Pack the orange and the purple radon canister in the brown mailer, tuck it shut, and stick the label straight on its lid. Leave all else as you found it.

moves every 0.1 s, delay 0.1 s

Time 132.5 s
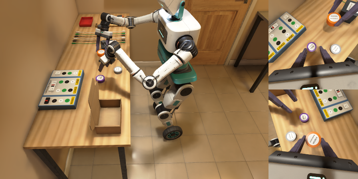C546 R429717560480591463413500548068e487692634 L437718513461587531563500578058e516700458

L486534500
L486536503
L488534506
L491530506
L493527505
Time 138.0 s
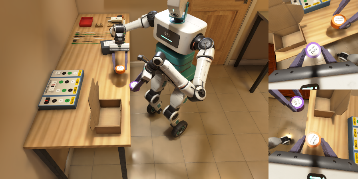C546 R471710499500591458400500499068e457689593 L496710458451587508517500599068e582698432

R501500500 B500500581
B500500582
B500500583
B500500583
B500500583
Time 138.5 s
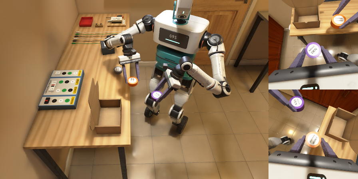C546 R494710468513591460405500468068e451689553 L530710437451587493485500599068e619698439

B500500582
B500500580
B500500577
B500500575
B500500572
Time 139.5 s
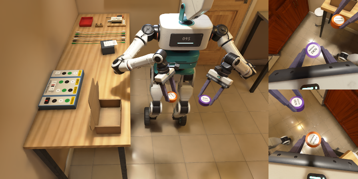C546 R551710436532591473436500423068e471689485 L599710430462587468435500576068e674698479

B500500544
B500500538
B500500531
R499499500 B500500525
L499500500 B500500518
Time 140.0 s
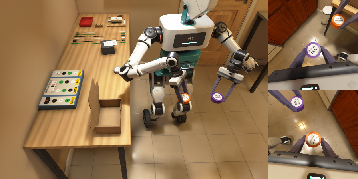C546 R569710434536591479449500414068e483689469 L617710434467587462424500565068e685698496

B500500511
R499500500 L499499500 B500500505
B505500501
B515500499
L500501498 B526500499
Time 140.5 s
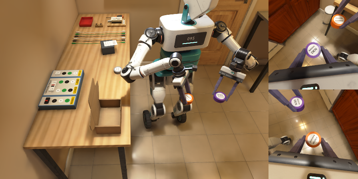C546 R572710433537591479451500413068e486689464 L620710434469587461422500563068e687697499

B537500500
B546500500
B554500500
B559500500
B563500500
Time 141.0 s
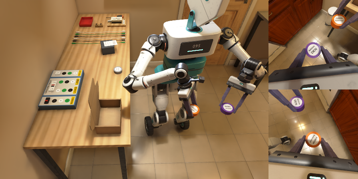C546 R576710409537591479451500413068e490689444 L624710410469587461423500563068e690697478

B565500500
B565500499
B562500499
B558500500
B552500500
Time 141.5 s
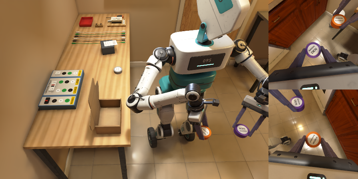C546 R582710374536591480451500413068e496689409 L630710375468587462423500563068e696697443

B544500500
B534500500
B524500500
B513500500
B504500498
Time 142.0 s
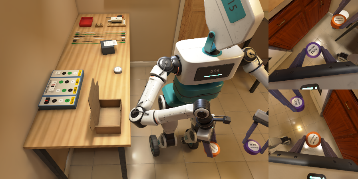C546 R585710354536591480451500413068e499689387 L633710355468587462423500563068e700697421

B500500494
B500500489
L500500500 B501500482
B503500476
R499500501 L499500500 B504500470
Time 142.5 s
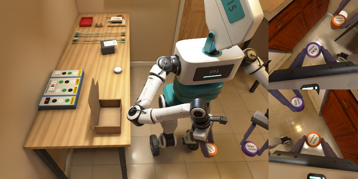C546 R580710354536591478447500415068e497689389 L628710353467587463425500567068e698698416

R499500500 B504500464
L499500500500501500500 B504500457
B504500452
B504500447
L500499500 B505499443
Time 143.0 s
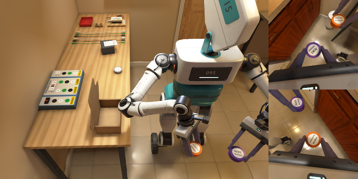C546 R562710355532591472434500425068e485689402 L609710347461587469438500578068e689697399

R499500501 B506499438
B506500434
B506500430
B506500427
L499500500 B506499424
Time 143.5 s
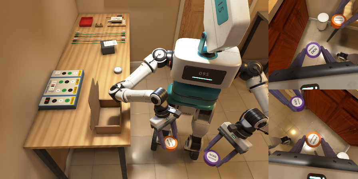C546 R533710364524591465418500443068e471689427 L577710343455587480459500591068e668697374

B507499422
B507499420
B507500418
B507500417
B507500416
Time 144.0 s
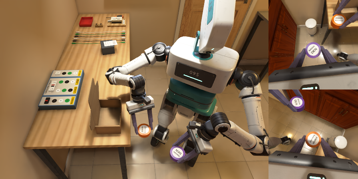C546 R503710383512591460404500471068e463689462 L538710350451587494489500599068e635697352

L500499500500500501500 B507499416
B508499417
B508499418
B507500420
B506500422
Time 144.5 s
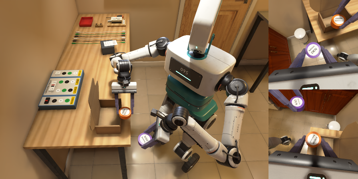C546 R478710411499591458400500503068e466689499 L502710369451587511521500598068e594698341

B506499424
B507499426
B506500430
B506500434
B505500438
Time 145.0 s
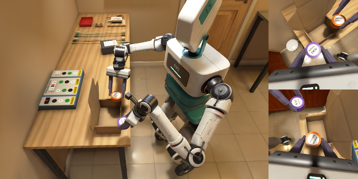C546 R466710442487591460405500531068e479689530 L476710395456587524547500588068e556698342

B505500442
B505500447
B504500452
L501500499 B504499458
R500499499 B503499464
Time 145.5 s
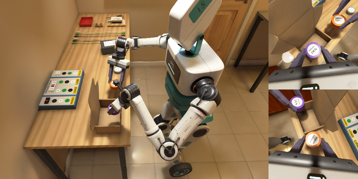C546 R462710466479591463413500550068e494689550 L463710418462587532565500576068e529698350

B503500469
B502500475
B501500482
B501500488
L500499499 B501500494
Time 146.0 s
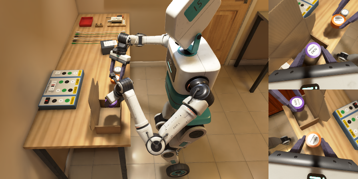C546 R462710478476591466419500558068e503689559 L459710430465586536572500570068e516698356

R500500499
L500500499
hold
hold
L498503496500491499500
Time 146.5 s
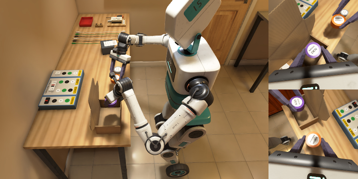C546 R462710478475591466419500559068e504689560 L458710430465586536572500569068e515698356

L497507491499482499500
L496511487499474499500e501496495
L494513484499468499500e499489493
L494512482499466500500e497488495
L495512483500467501500e495487497
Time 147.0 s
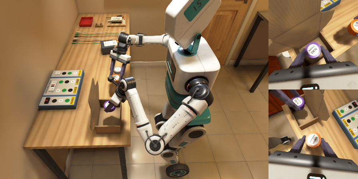C546 R462710478475591466419500559068e504689560 L456715424455587517536500593068e515696355

L496510486501474501500e495487498
L497506490500481501500e495489499
L499503495500490501500e497494500
hold
hold
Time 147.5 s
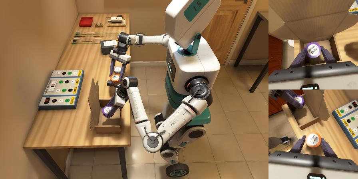C546 R462710478475591466419500559068e504689560 L454719418450586500500500600068e513690354

hold
L497509499
L493520498500499499500
L489528497
L488530498
L489530498500500501500
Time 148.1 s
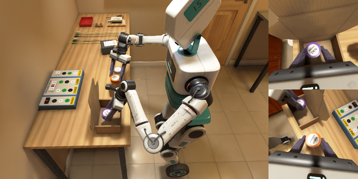C546 R462710478475591466419500559068e504689560 L452727418451587499499500600068e515693354

L491527498
L494523498
L497519499
L498516500
L498514500
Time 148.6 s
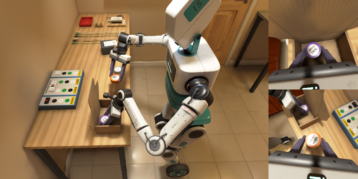C546 R462710478475591466419500559068e504689560 L447741417450587499499500600068e518699354

L498508500
hold
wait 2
L500500500500500500511
hold
hold
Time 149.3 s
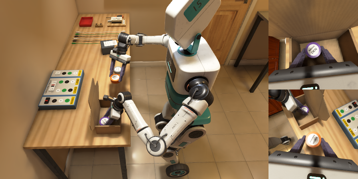C546 R462710478475591466419500559068e504689560 L447745417450587499499500600068e519700354

hold
L502493500
L503482500
R499501494500504500500 L508468501
R497503483500510500500 L514455502
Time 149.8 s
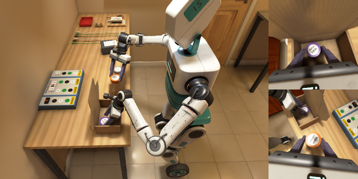C546 R462710478475591466419500559068e504689560 L448739417450586499499500600079e518699353

R495506468501517499500 L519450497499502499500
R493508455501525499500e473488456 L520450486498507497500
R491510447501530499500e471477448 L516457470496513495500
R490510443501532500500e474473441 L510468454493518494500
R491510443500532501500e481477433 L506475445492522493500
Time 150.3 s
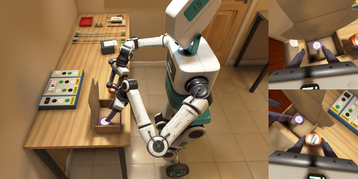C546 R459715456466592481451500587068e493684541 L457714408454589502513505599079e517687347

R492509446499531502500e489479433 L505478442492523492500
R493508455499526503500e497486442 L505478442492523493500
R495506468499519503500e502494456 L505478442492523493500
R497504481498511502500e503499474 L504479443492524493500
R498501492e501499490 L502479445491525492500e510478491
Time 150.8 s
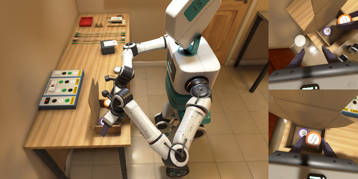C546 R456719432458591500497499600068e488675507 L460702376468595506555513582079e532675332

R500500499499501500500 L494480460491528492500e495474500
L482483486492533491500e475471513
Re500500501 L472489514494534491500e462467526
L467496537495530492500e458465535
L466499546496525494500e458471542
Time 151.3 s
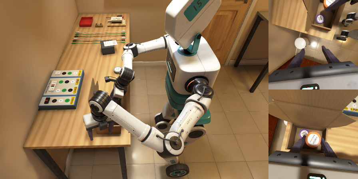C546 R455720431457590499499500600068e488675505 L452693368488599507592508537079e525661335

R500499500 L468499546497523495500e459481548
L473501540498519496500
L480502530499514497500
L488501518499508499500
L495501508500503500500
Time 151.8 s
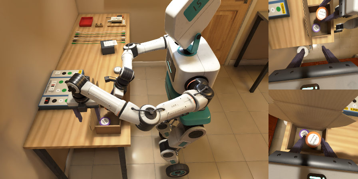C546 R455719432457590499499500600068e488675505 L438693388500600506600500503079e505651359

hold
hold
hold
R502510501 L500500500
R503520502
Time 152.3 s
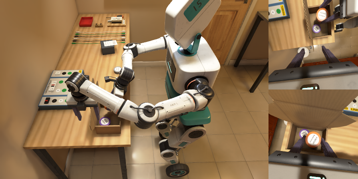C546 R455720431457590499499500600068e488675505 L437693389500600506600500501079e504650361

R505527503
R506531503
R506530502
R504527502
R502523501
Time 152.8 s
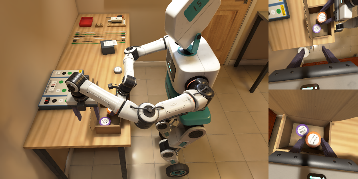C546 R458735433457590499499500600068e489682508 L437693389500600506600500502079e504650361

R501519501500500499500
R500516500
R500514500
R501508500
R500502500
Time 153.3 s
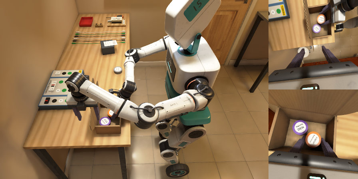C546 R458745433458591500499500600068e491687508 L437693389500600506600500502079e504650361

hold
hold
R500500500500500500511 L500500500500500500461
hold
hold
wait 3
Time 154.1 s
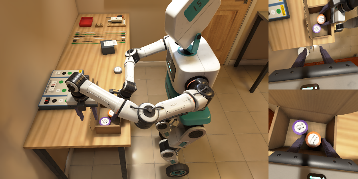C546 R458745433458591500499500600079e491688508 L437693389500600506600500502047e504650361

hold
hold
R500494500
R500482500 L499500500500501500500
R498466499
R496453497 L499500501
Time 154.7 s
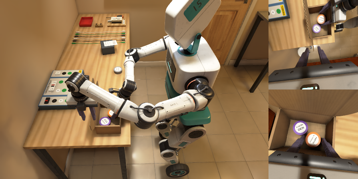C546 R458741433458591499499500600079e490686508 L437693389500600506600500501040e504650361

R496448504500497500500
R497450519501490499500 L500500500
R499459535501482498500e494473547
R502473548501476498500e500481566
R504482556501474497500e508490572
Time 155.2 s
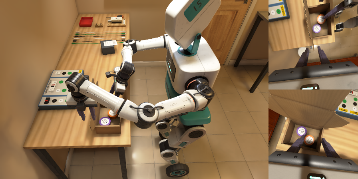C546 R457716441459591494484500599079e487672518 L437693389500600506600500501040e504650362

R505484558501473497500e516496571
R505484558501473497500
R506484558501473497500
R503485555501470497500
R497484550501467497500
